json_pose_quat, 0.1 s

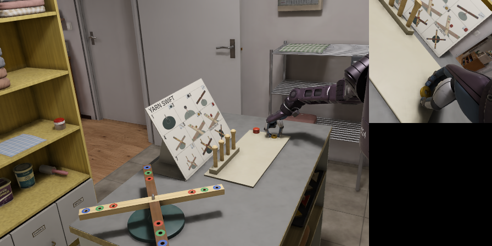R 219 -671 20, 0 -1 -100, 97 -25 1, 23, tips 13 17 104, 20 54 105, 5 53 106, -8 34 55, -18 33 50. Base. Camera 464 732 666, 9 -92 -38, -99 -7 -7
{"arm": {"position": [0.219, -0.671, 0.020], "rotation": [0.005, 0.790, 0.613, -0.001], "gripper": 0.023, "thumb": [0.013, 0.017, 0.104], "index": [0.020, 0.054, 0.105], "middle": [0.005, 0.053, 0.106], "ring": [-0.008, 0.034, 0.055], "little": [-0.018, 0.033, 0.050]}, "base": [0.000, 0.000, 0.000]}

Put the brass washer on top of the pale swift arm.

{"arm": {"position": [0.218, -0.671, 0.019], "rotation": [0.005, 0.790, 0.613, 0.000], "gripper": 0.022, "index": [0.020, 0.050, 0.105], "ring": [-0.009, 0.034, 0.055], "little": [-0.018, 0.033, 0.049]}}
